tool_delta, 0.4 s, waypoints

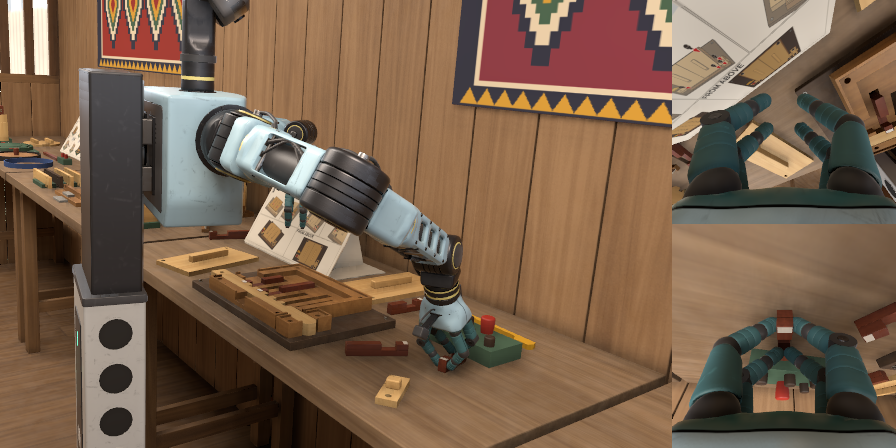R 235 485 1161, 23 93 30, -80 0 60, 9, tips 19 -12 131, 19 14 132, -19 8 130, -19 -8 129. L -78 378 1712, 0 100 0, 0 0 -100, 26, tips 19 21 131, 19 -21 131, -19 -20 131, -19 20 131. Base. Camera 1313, 1 22 98, 100 -6 0

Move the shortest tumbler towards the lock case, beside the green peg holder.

R501500502500501500511t500492500i500508500m500509500r500492501 L556552515500500489504t500502500i500498500m500498500r500502500 B500500500
